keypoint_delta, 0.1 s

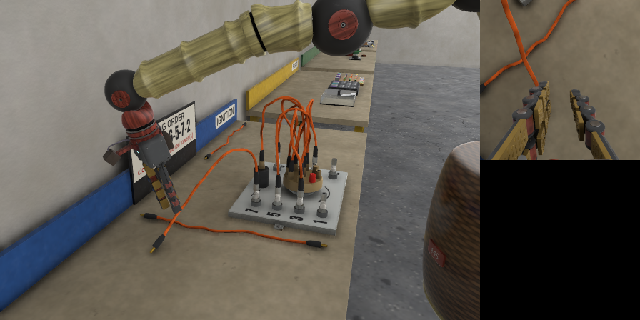R -154 431 818, 24 96 17, 55 1 -83, 27. Base. Camera 572, 0 37 93, 100 -1 0

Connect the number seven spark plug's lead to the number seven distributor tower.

R468516512496505483484504477
